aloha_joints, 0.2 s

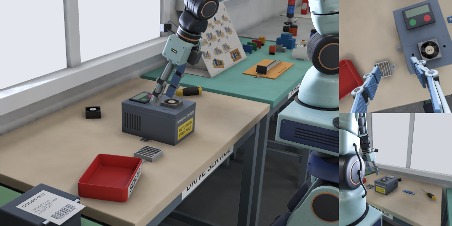R joints -25 10 19 125 -32 34 66, 402 251 165, 36 1 -93, 2 -100 0, 70. Torso joints 381. Base. Camera -253 1296 593, 48 -80 -36, -85 -53 3
[-0.430, 0.169, 0.334, 2.181, -0.552, 0.586, 1.160, 0.51, 0.381, 0.000, 0.000, 0.000]

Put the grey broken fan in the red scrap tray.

[-0.361, 0.092, 0.297, 2.282, -0.548, 0.511, 1.075, 0.51, 0.380, 0.000, 0.000, 0.000]
